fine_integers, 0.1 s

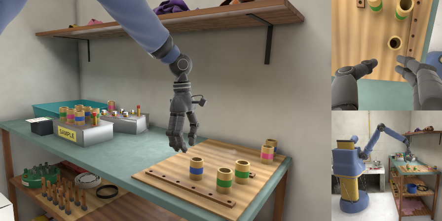R 114 -973 109, -10 -6 -99, -39 92 -1, 47, tips 0 -36 176, 15 34 178, -15 34 178. Base. Camera -522 -526 372, 85 -49 -19, -50 -87 2
11357,-97337,10884,6087,-29676,521,4695,0,-3560,17615,1517,3401,17816,-1517,3368,17798,0,0,0

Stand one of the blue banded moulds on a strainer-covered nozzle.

6853,-97614,10950,6008,-29223,562,4705,0,-3570,17612,1517,3411,17810,-1517,3378,17792,-4,-2,0
